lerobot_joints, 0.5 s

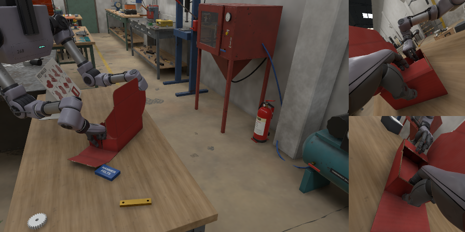R joints 22 -5 85 36 -93 -70, 529 -117 808, 4 9 -100, 22 97 9, 0, tips 13 38 124, 21 49 125, 5 52 125, -12 43 56, -28 40 50. L joints 23 7 81 72 -90 -70, 533 111 852, 3 -49 -87, -17 85 -49, 66, tips 15 -6 124, 24 -87 125, 5 -89 126, -11 -40 66, -27 -38 60. Torso joints 456. Base. Camera 1231 -862 1447, -35 82 -45, 92 39 1
{"right_j1.pos": 21.9, "right_j2.pos": -4.5, "right_j3.pos": 84.9, "right_j4.pos": 36.4, "right_j5.pos": -93.1, "right_j6.pos": -69.8, "right_grip.pos": 0, "right_thumb_x.pos": 13.4, "right_thumb_y.pos": 38.3, "right_thumb_z.pos": 123.6, "right_index_x.pos": 20.6, "right_index_y.pos": 49.1, "right_index_z.pos": 124.9, "right_middle_x.pos": 5.0, "right_middle_y.pos": 52.0, "right_middle_z.pos": 124.6, "right_ring_x.pos": -11.8, "right_ring_y.pos": 42.7, "right_ring_z.pos": 55.7, "right_little_x.pos": -27.7, "right_little_y.pos": 40.0, "right_little_z.pos": 50.2, "left_j1.pos": 23.5, "left_j2.pos": 6.7, "left_j3.pos": 80.9, "left_j4.pos": 72.0, "left_j5.pos": -89.7, "left_j6.pos": -70.0, "left_grip.pos": 69, "left_thumb_x.pos": 14.8, "left_thumb_y.pos": -6.5, "left_thumb_z.pos": 124.2, "left_index_x.pos": 24.1, "left_index_y.pos": -86.7, "left_index_z.pos": 125.3, "left_middle_x.pos": 5.0, "left_middle_y.pos": -89.0, "left_middle_z.pos": 125.8, "left_ring_x.pos": -11.3, "left_ring_y.pos": -40.4, "left_ring_z.pos": 66.0, "left_little_x.pos": -27.1, "left_little_y.pos": -37.8, "left_little_z.pos": 59.6, "t1.pos": 455.9, "forward.pos": 0.0, "left.pos": 0.0, "turn_left.pos": 0.0}

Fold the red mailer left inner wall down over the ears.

{"right_j1.pos": 21.8, "right_j2.pos": -4.5, "right_j3.pos": 83.7, "right_j4.pos": 36.3, "right_j5.pos": -92.6, "right_j6.pos": -70.1, "right_grip.pos": 0, "right_thumb_x.pos": 17.9, "right_thumb_y.pos": 65.3, "right_thumb_z.pos": 111.6, "right_index_x.pos": 19.5, "right_index_y.pos": 35.4, "right_index_z.pos": 118.4, "right_middle_x.pos": 5.0, "right_middle_y.pos": 39.7, "right_middle_z.pos": 118.2, "right_ring_x.pos": -11.6, "right_ring_y.pos": 42.7, "right_ring_z.pos": 55.6, "right_little_x.pos": -27.3, "right_little_y.pos": 39.4, "right_little_z.pos": 50.9, "left_j1.pos": 24.6, "left_j2.pos": 4.2, "left_j3.pos": 81.7, "left_j4.pos": 63.8, "left_j5.pos": -91.8, "left_j6.pos": -68.5, "left_grip.pos": 47, "left_thumb_x.pos": 14.9, "left_thumb_y.pos": -16.2, "left_thumb_z.pos": 124.2, "left_index_x.pos": 24.0, "left_index_y.pos": -80.0, "left_index_z.pos": 125.3, "left_middle_x.pos": 5.0, "left_middle_y.pos": -85.2, "left_middle_z.pos": 124.6, "left_ring_x.pos": -11.3, "left_ring_y.pos": -40.4, "left_ring_z.pos": 65.0, "left_little_x.pos": -27.4, "left_little_y.pos": -37.9, "left_little_z.pos": 59.1, "t1.pos": 455.3, "forward.pos": 0.0, "left.pos": 0.0, "turn_left.pos": 0.0}
